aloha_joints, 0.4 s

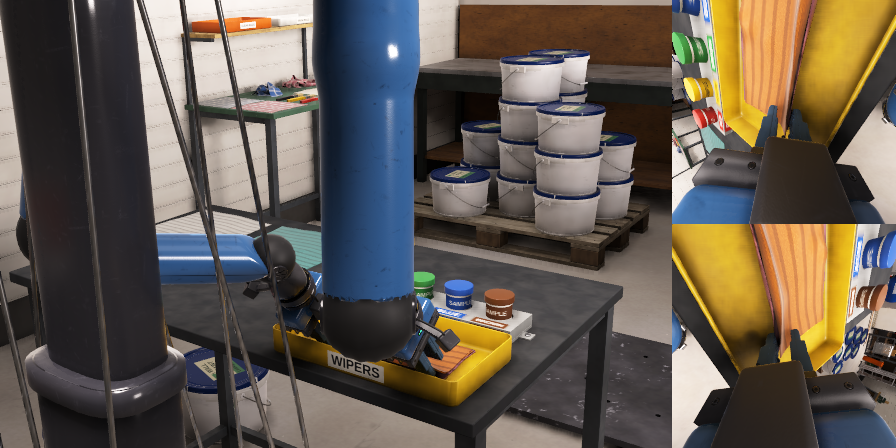R joints -32 -18 98 -25 -50 -47, 414 -92 882, 61 0 -79, 79 0 61, 20. L joints -29 -19 99 -23 -49 -50, 412 105 882, 61 0 -79, -79 0 -61, 20. Torso joints 839. Base. Camera -625 -705 1485, 76 58 -30, 60 -80 -3
[-0.513, -0.330, 1.734, -0.410, -0.853, -0.875, 0.22, -0.559, -0.310, 1.719, -0.438, -0.874, -0.822, 0.22, 0.839, 0.000, 0.000, 0.000]

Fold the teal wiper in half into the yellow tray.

[-0.523, -0.346, 1.764, -0.412, -0.870, -0.871, 0.22, -0.573, -0.326, 1.750, -0.441, -0.893, -0.814, 0.22, 0.839, 0.000, 0.000, 0.000]
